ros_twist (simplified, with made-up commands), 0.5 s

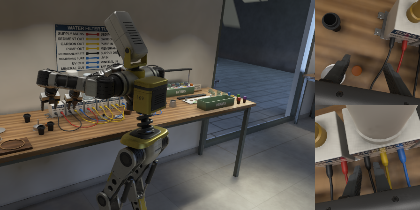R 620 -38 70, 47 -16 -87, -33 -94 -1, 24. L 620 137 109, 42 -15 -90, -33 -94 0, 68. Base. Camera -863 1154 727, 52 -80 -31, -82 -56 7

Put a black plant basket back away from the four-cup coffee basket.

right_twist: {linear: {x: -0.069, y: -0.137, z: 0.091}, angular: {x: 0.00, y: 0.01, z: 0.00}}
right_gripper: {position: 0.024}
left_twist: {linear: {x: -0.126, y: 0.078, z: -0.007}, angular: {x: 0.12, y: 0.34, z: 0.00}}
left_gripper: {position: 0.068}
cmd_vel: {linear: {x: 0.000, y: 0.000}, angular: {z: 0.000}}
